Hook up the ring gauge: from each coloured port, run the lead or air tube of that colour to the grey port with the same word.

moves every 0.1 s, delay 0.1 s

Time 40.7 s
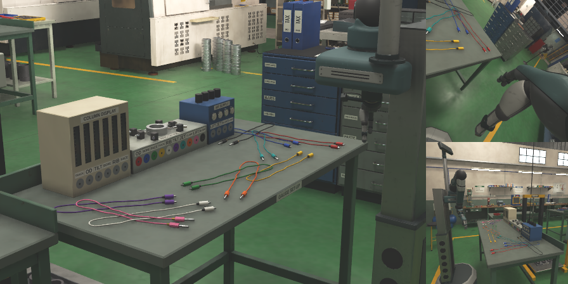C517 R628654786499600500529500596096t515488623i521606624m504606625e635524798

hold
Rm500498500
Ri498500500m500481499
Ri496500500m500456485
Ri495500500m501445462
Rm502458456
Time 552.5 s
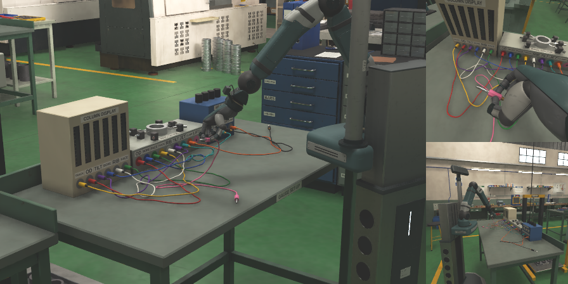C517 R497657772480581445433529568000t519535606i519556607m506545563e592545786

R491513556492524494500
R493513556493523495500
R496513556493523496500
R499514556493524496500
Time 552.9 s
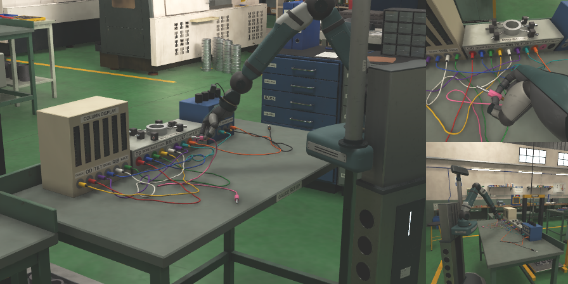C517 R492662794467576445462543582000t519535606i519556607m506545563e586548793

R501513555492524496500
R503513555493523496500
R505512554493523496500
R507512554493523497500
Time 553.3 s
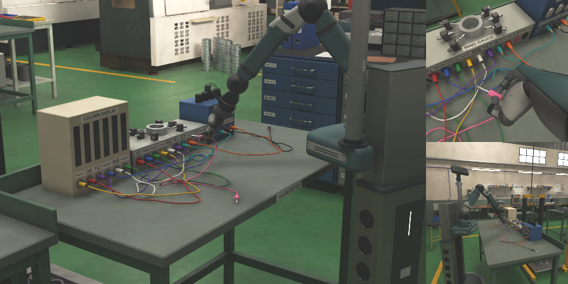C517 R492668817453573451495554584000t519535606i519556607m506545563e581552801

R510512553493523497500
R512512553493523497500
R514511552494523497500
R515512551494522497500
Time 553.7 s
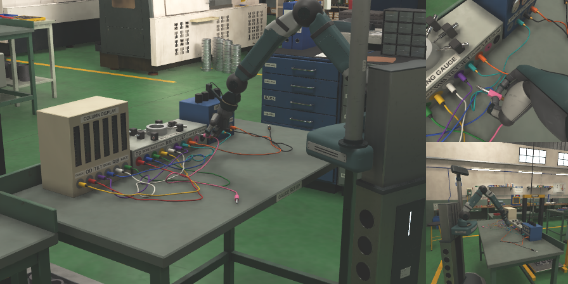C517 R496673839440571462526562574000t519535606i519556607m506545563e579555810

R514513548494521498500
R511516543495519498500
R502521532497512499500
R492524522
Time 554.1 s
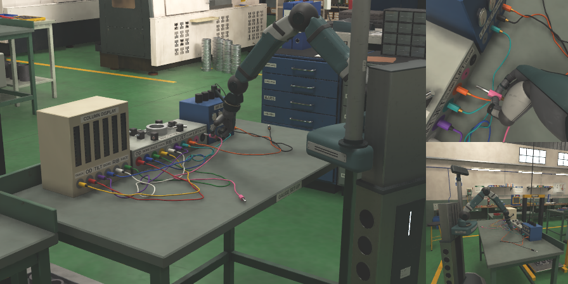C517 R500679859434570475548566558000t519535606i519556607m506545563e577561819

R486519516500501500500
R486511512
R492504507
R498501503
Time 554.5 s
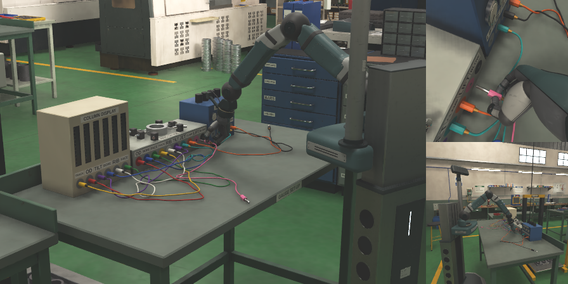C517 R495687865433570476549566556000t519535606i519556607m506545563e571569824

Rt501519487i504482488m500500499
Rt501515490i503485491m500501498
Rt500512493i502488494
R499500501500497499500t500510494i502490495
R497500502500495497500m500500501
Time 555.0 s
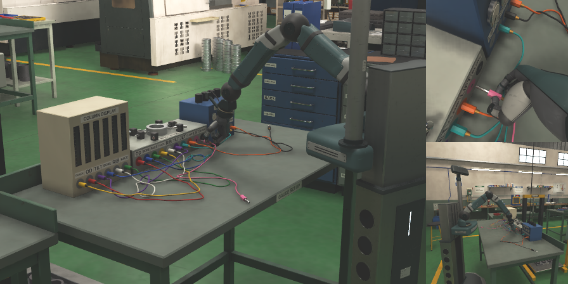C517 R494687865433570476549566557001t519535606i520557608m506546561e571570825

R496500503
R496500504500498499500
R495499504
R495500503
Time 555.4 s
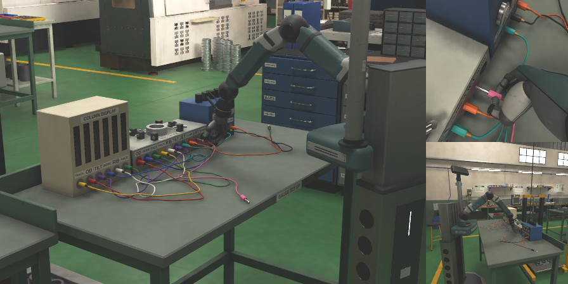C517 R493687866436572473548565559001t518535606i519557608m506546562e570571826

Rt501511494i501489493m500499501
R497499502t502513493i502486492
Rt503516491i503484490
Rt504518489i504482488
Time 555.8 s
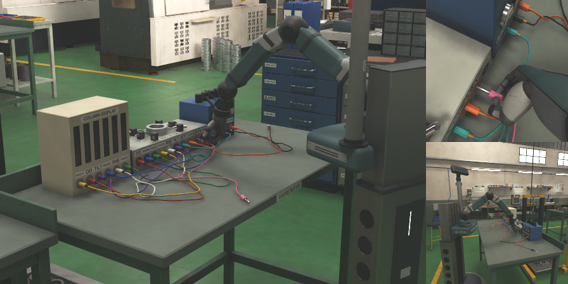C517 R492687867437572473548565559001t517535605i518557607m506545563e569572826

Rt504521486i504479485
R500499500t504522485i504479484
R503500498t505524485i505478484
R504503497
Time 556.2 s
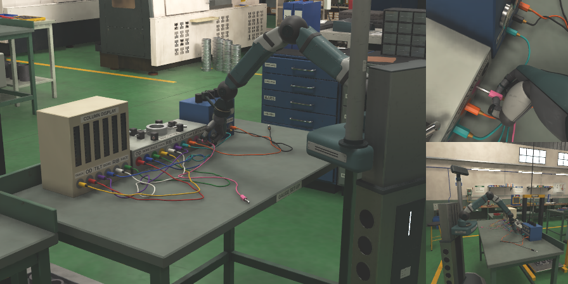C517 R493687867436572473548565559000t517535605i519556607m506545563e569572826

R503505498t503521488i504480488m500500499
Rt502517490i503484490m500501498
R501501500t501513493i503486493
Rt501512494i502488493
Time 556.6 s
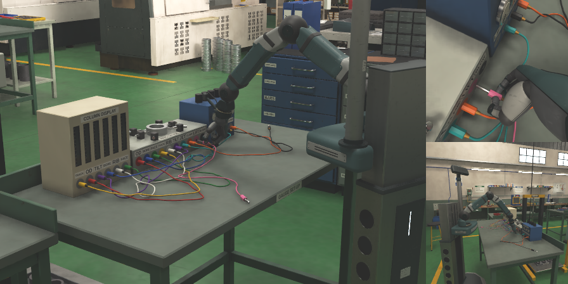C517 R494688866437572473548565559000t518535606i519556608m507545562e569572826

Rm500500501
hold
R498499501
R496498502
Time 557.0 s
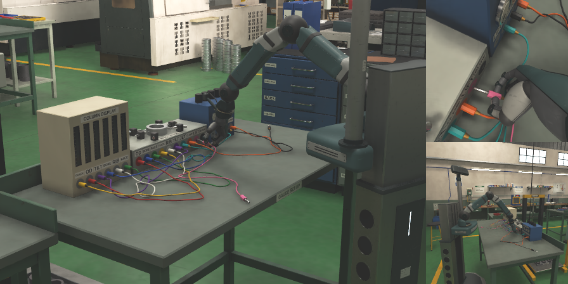C517 R494688866437572473548565559001t518535606i523556608m506546562e569572826

R495499503
R495500503
hold
R497499502t503515492i499486491m500499501
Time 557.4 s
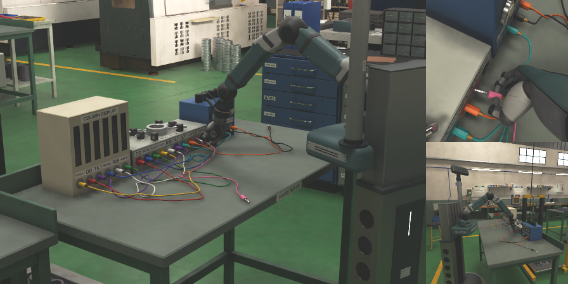C517 R492688867437572472548565559001t516535606i523556608m506546562e569573826

Rt503517491i499484490
Rt504519489i501481488
Rt506521487i504479486
R499499500t507524483i505477482
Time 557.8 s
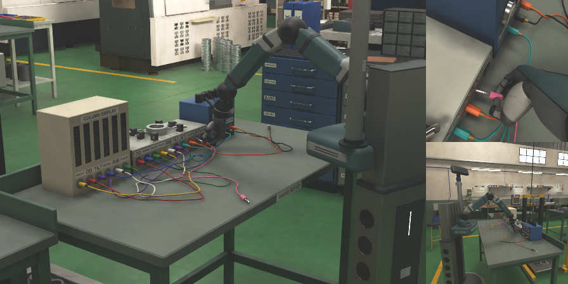C517 R492688867437572473548565559000t515535606i519556608m507545563e569573826

R502499498
R505500497
R505500497499500498500t505523485i505478484
R504499498497500495500t504519489i504481488m500501499
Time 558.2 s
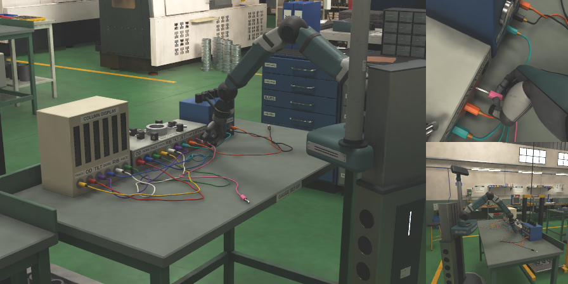C517 R493688866436572473548565559000t517535606i519556608m507545563e569572826

R503500500495501492500t503516492i503484491m500501498
R502500502494502491500t502512494i502488493
R502500503494501491500
R501499502495501492500i501487492m500500501
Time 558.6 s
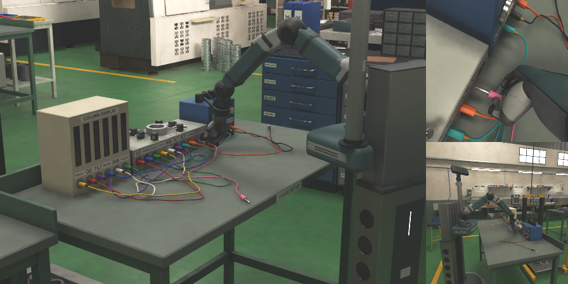C517 R494688866443576469555563554001t517535606i520556609m506546561e568574827

R501500501497501495500
hold
hold
hold
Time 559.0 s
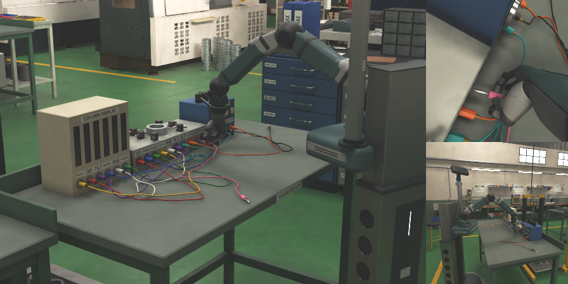C517 R495688866449579465561561551001t516535606i522556609m506546562e567577828

R499501502
R499502503
R499502502
hold
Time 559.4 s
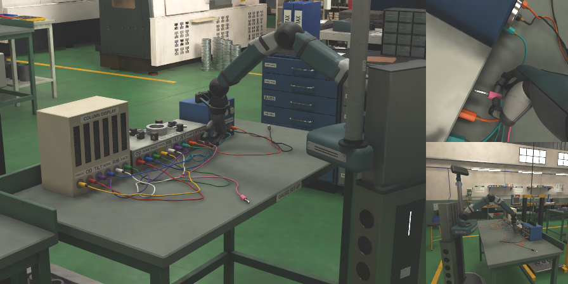C517 R495688867449579465561561551001t516535606i522556609m506546562e566577828

hold
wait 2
R499499501
R497499502
R496499502
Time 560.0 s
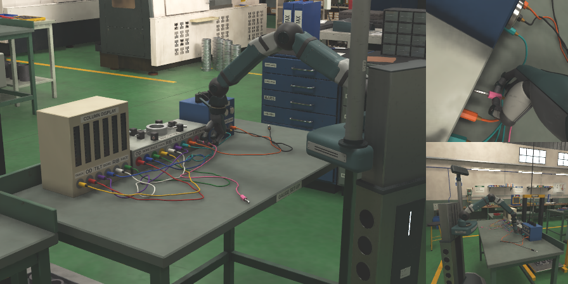C517 R494688867449579465560561551001t516535606i522556609m506546562e566578828

R497499502
hold
R499500501
hold
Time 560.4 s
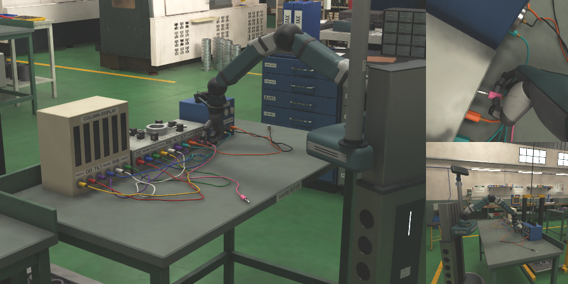C517 R493688868449579465561561551001t516535606i522556609m506546562e566579829

hold
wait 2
R499498499
R498497499
R498497499501500502500
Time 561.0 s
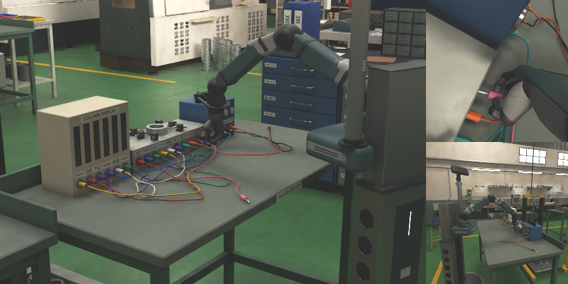C517 R493688868449579465561561551001t516535606i522556609m506546562e566579829

R498497499502500503500t503515492i499485491
R498498500503500505500t503518490i500483489
R498499501504501507500t503520488i501481486
R498500501505501508500
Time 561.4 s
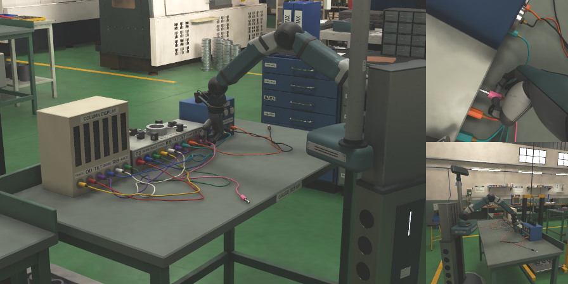C517 R492687868446577468558563552001t517535606i520556609m506546562e566577828

R498500501505500509500t503516492i503484490m500500499
R498500502505500508500t502512494i502487492
R497500503504500507500t502514493i503486491
R497499502503500504500t502517491i503483489m500499501
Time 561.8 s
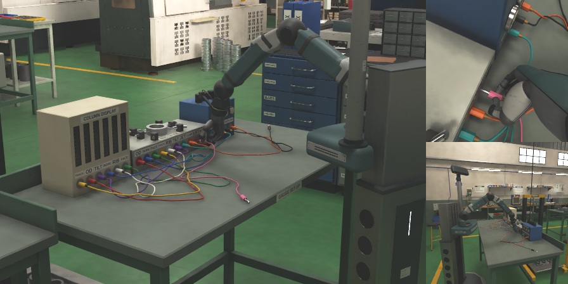C517 R491687868436573474551565556001t517535606i519556609m506546562e568574827

R498499502t503519489i503481487
Rt503521487i504479485
Rt504523485i505478483
Rt504525483i505476481
